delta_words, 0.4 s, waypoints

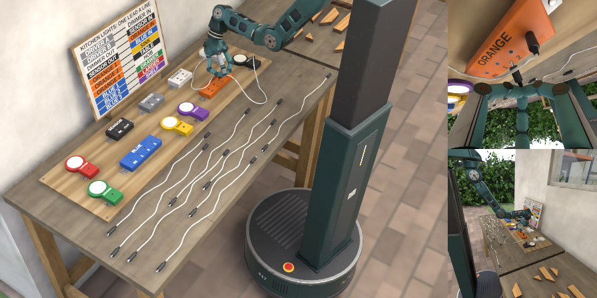R 10 1260 1646, 29 81 -50, 89 -43 -17, 0, tips 0 -6 136, 7 4 138, -6 4 138. Base. Camera 1346, 1 71 70, 100 -1 0

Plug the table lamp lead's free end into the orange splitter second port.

R left 3 down 9 away 8 tipnear 1 tipright 1 open 4t500511491i482490483m517490485
